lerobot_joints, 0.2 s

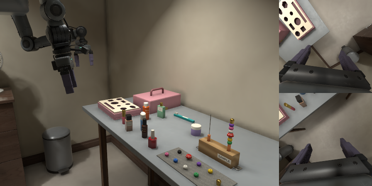R joints -6 110 -73 110 -2 -5 -62, 147 -616 255, 14 -7 -99, -38 -93 2, 94. L joints 7 -8 -40 97 27 -103 58, 385 -50 268, -1 -16 -99, -68 72 -11, 94. Torso joints 666. Base. Camera -63 -1471 453, 51 82 -26, 85 -53 -1
{"right_j1.pos": -6.2, "right_j2.pos": 110.5, "right_j3.pos": -73.1, "right_j4.pos": 110.2, "right_j5.pos": -2.0, "right_j6.pos": -4.6, "right_j7.pos": -62.4, "right_grip.pos": 100, "left_j1.pos": 6.7, "left_j2.pos": -7.8, "left_j3.pos": -40.1, "left_j4.pos": 97.0, "left_j5.pos": 26.7, "left_j6.pos": -103.1, "left_j7.pos": 57.7, "left_grip.pos": 100, "t1.pos": 666.4, "forward.pos": 0.0, "left.pos": 0.0, "turn_left.pos": 0.0}

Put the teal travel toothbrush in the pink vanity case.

{"right_j1.pos": -6.2, "right_j2.pos": 110.6, "right_j3.pos": -73.1, "right_j4.pos": 110.1, "right_j5.pos": -2.0, "right_j6.pos": -4.5, "right_j7.pos": -62.4, "right_grip.pos": 100, "left_j1.pos": 6.8, "left_j2.pos": -7.9, "left_j3.pos": -40.1, "left_j4.pos": 96.9, "left_j5.pos": 26.6, "left_j6.pos": -103.1, "left_j7.pos": 57.7, "left_grip.pos": 100, "t1.pos": 666.4, "forward.pos": 21.7, "left.pos": -11.4, "turn_left.pos": -2.7}
